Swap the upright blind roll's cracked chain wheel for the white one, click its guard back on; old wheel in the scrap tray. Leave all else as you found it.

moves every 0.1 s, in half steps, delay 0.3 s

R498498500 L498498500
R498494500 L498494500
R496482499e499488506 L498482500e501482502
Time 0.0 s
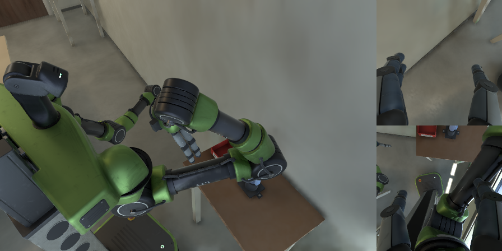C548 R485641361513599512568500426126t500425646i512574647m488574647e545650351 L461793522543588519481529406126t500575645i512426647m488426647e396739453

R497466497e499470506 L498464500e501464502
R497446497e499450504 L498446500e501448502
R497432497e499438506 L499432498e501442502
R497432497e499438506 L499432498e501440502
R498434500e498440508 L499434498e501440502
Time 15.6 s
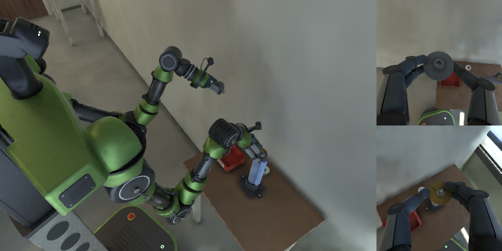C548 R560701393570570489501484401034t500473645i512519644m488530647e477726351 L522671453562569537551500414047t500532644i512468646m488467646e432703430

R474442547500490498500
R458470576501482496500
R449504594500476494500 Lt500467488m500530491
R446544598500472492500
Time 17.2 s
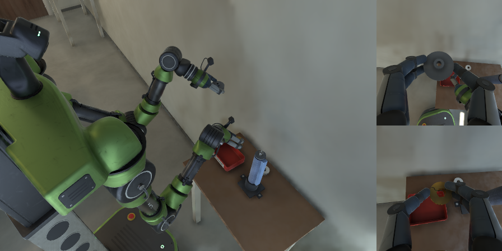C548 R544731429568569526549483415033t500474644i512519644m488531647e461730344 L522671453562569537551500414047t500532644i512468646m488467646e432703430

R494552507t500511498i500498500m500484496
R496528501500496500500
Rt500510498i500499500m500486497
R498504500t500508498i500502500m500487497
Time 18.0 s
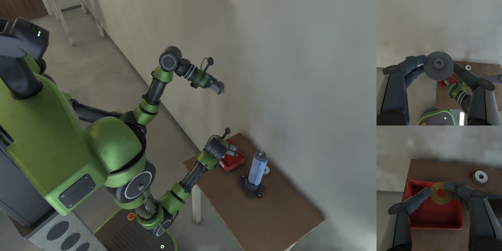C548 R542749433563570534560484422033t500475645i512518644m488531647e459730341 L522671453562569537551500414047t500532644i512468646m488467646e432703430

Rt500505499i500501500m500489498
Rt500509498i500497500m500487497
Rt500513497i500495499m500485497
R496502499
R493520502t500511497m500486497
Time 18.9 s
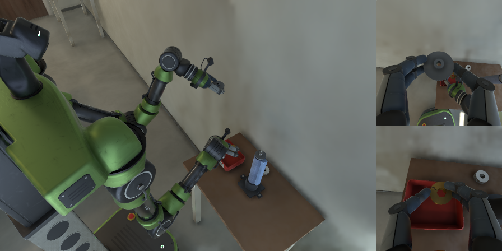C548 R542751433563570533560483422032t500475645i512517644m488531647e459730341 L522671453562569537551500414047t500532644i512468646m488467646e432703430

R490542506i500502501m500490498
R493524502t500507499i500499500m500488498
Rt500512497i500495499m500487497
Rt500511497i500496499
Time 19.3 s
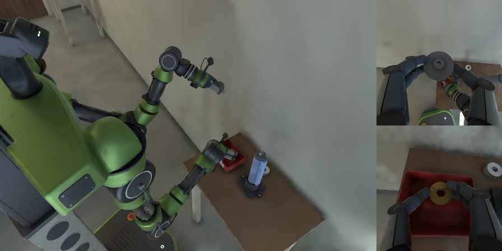C548 R540760435563570533560483422036t500473645i512522645m488531647e458730340 L522671453562569537551500414047t500532644i512468646m488467646e432703430

R498500500t500509498i500498500m500489498
Rt500506498i500502500m500490498
Rt500504499i500504501m500491498
Rt500502500i500503501m500494499
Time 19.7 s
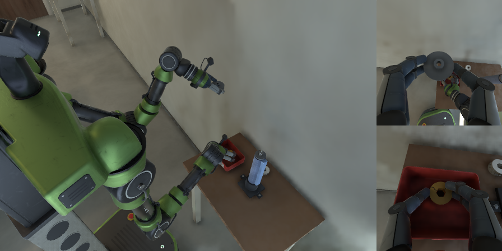C548 R540762435563570534560483422033t500474645i512519645m488531647e457730339 L522671453562569537551500414047t500532644i512468646m488467646e432703430

R498502500t500501500i500499500m500498500
R498504500t500500499m500501500
R498506500t500499500i500500499m500502500
Rt500497500i500503500m500503500
Rt500495501i500505500m500504500
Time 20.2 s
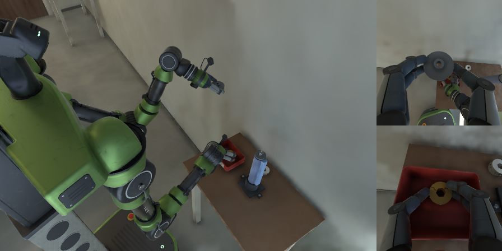C548 R540762435563570534560484422036t500473646i512522646m488531647e457730339 L522671453562569537551500414047t500532644i512468646m488467646e432703430

R498500500t500485500i500516501m500512499
R498478500t500480500i500517501
R498450500500502500500t500479500i500515501m500506500
R509418498500510500500m500499500
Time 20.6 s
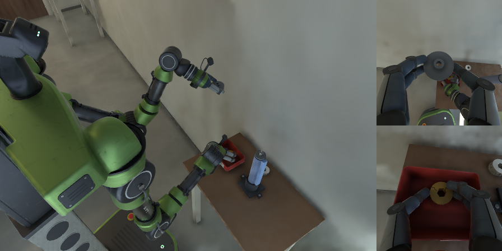C548 R540762435563570534560484422040t500472645i512524645m488535647e457730339 L522671453562569537551500414047t500532644i512468646m488467646e432703430

R519398497500520500500t500499500
R536404495500534498500t500505500
R549420494500542498500t500506500m500499500
R562442493501548496500
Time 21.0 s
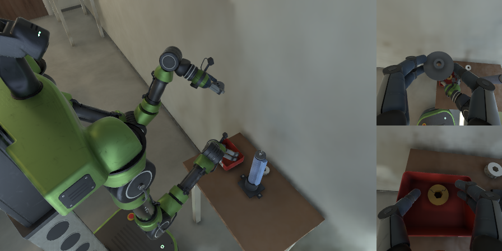C548 R541755435564570532558484420073t500451645i512540647m488542647e459730341 L522671454562569537551500414047t500532644i512468646m488467646e432703430

R570458493501550496500
R577472491501552496500
R580484485501552496500
R583496475500552498500
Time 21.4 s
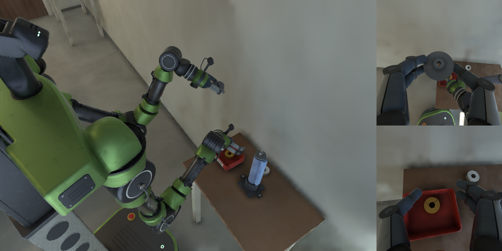C548 R547744434569570520543484411067t500457645i512541647m488541647e462729345 L522671453562569537551500414047t500532644i512468646m488467646e432703430

R584506463500552498500 Lt500468489i500529490
R584516447500550500500
R579526431500550502500
R571540423501550502500
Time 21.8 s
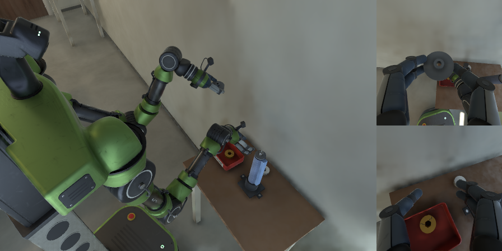C548 R562741430573569498513484402066t500457645i512541647m488541647e470727354 L522671453562569537551500414047t500532644i512468646m488467646e432703430

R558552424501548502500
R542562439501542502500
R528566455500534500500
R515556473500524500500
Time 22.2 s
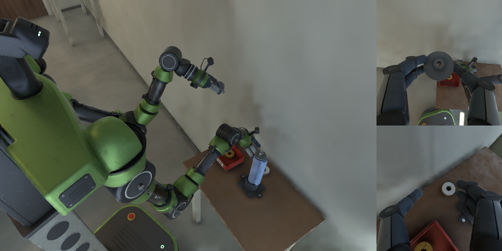C548 R574746420568570479486484402066t500457645i512541647m488541647e474726355 L522671453562569537551500414047t500532644i512469646m488467646e432703430

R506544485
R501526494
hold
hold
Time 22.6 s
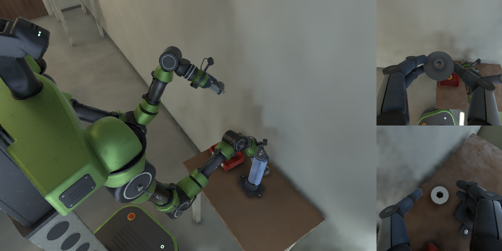C548 R579755413563570468470484406066t500457645i512541647m488541647e476725356 L522671453562569537551500414047t500532644i512469646m488467646e432703430

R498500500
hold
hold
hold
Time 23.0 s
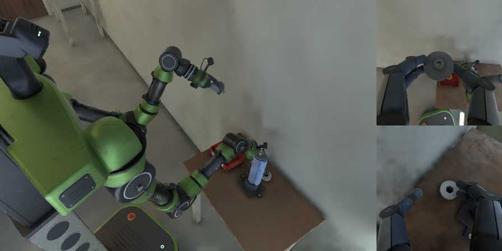C548 R579758412562570466467484407066t500457645i512541647m488541647e476725356 L522671453562569537551500414047t500532644i512469646m488467646e432703430

R499498496500510500500t500505500i500495500m500495500
R501498490500518500500
R502498484500530500500t500505500i500495500m500495500
R503498480500538500500t500504500i500497500m500497500
R503496478499542498500t500514498i500490499m500490499
R505496479499542498500t500504500i500496500m500496500
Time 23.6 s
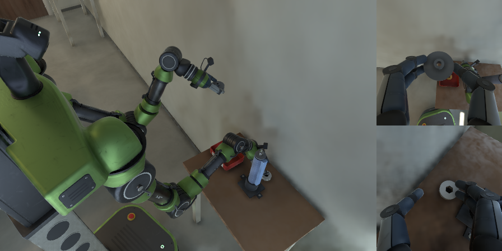C548 R580759411560570463462484409059t500461645i512537647m488537647e477725357 L522671453562569537551500414047t500532644i512469646m488467646e432703430

R503498478500538500500t500498501i500501500m500501500
R503496480500534500500
R501496486500526500500
R501496490500518500500
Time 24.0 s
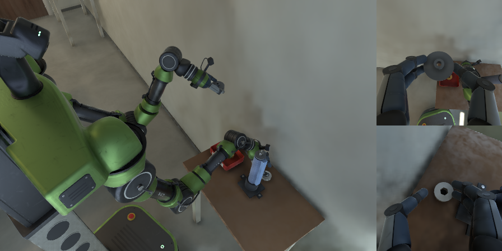C548 R580759407551570450443484419044t500469645i512531646m488531646e480722361 L522671453562569537551500414047t500532644i512469646m488467646e432703430

hold
hold
hold
hold
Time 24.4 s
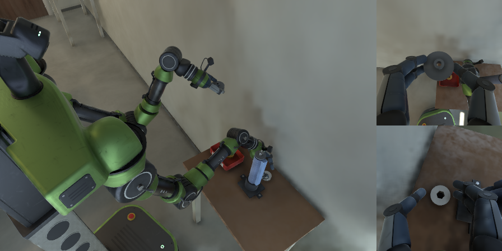C548 R581759405544570444433484427053t500464646i512534646m488535647e482721363 L522671453562569537551500414047t500532644i512469646m488467646e432703430

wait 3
R498508500
R496516499
R496520499
R496518499
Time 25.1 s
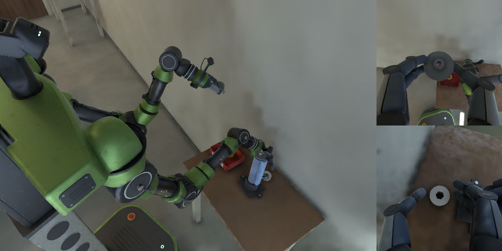C548 R581759405543570443432484428053t500464646i512534646m488535647e483721363 L522671453562569537551500414047t500532644i512469646m488467646e432703430

hold
hold
hold
hold
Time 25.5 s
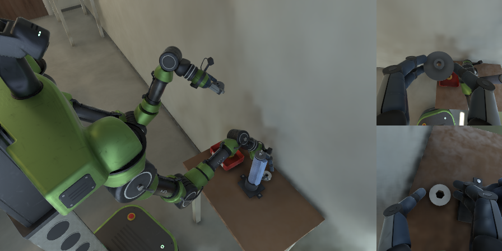C548 R580762405543570443432483428053t500464646i512534646m488535647e482721363 L522671453562569537551500414047t500532644i512469646m488467646e432703430

R499504498t500505499i500496500m500496500
R497510497i500495500m500495500
Rt500505500m500495500
Rt500505500i500495500m500495500
Ri500495500m500495500
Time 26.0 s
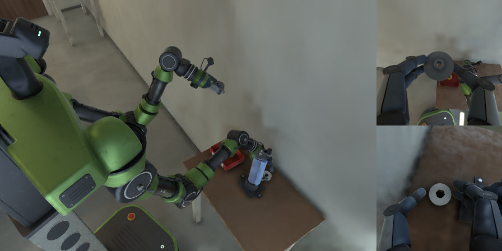C548 R580762405543570443432484428052t500465646i512534646m488534647e482721363 L522671453562569537551500414047t500532644i512469646m488467646e432703430

Ri500497499m500497499
Rt500516495i500489497m500488497
Rt500528489i500481494m500478493
Rt500531487i500479493m500474492
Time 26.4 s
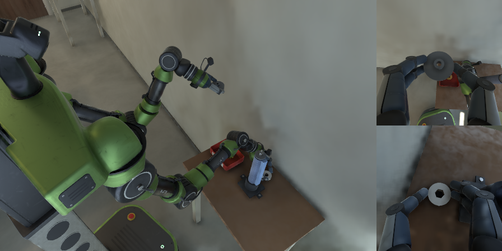C548 R580763405543570444432484428042t500470645i512528647m488529647e482721363 L522671453562569537551500414047t500532644i512469646m488467646e432703430

R498500500t500523491i500488496
Rt500517495i500496500m500472493
Rt500510498i500504503m500475494
Rt500506499i500507503m500478495
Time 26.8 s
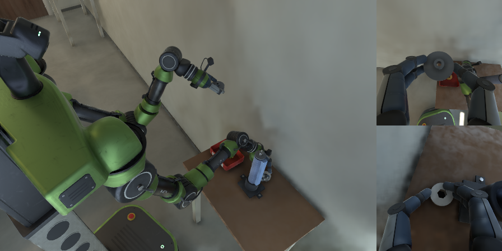C548 R580764405543570443432484428025t500480642i512509641m488534647e482721363 L522671453562569537551500414047t500532644i512469646m488467646e432703430

R498500500500500498500t500503500i500509503m500482496
Rt500501500i500509503m500484497
Rt500500501i500508503m500487498
R500496500t500500501i500507502m500489499
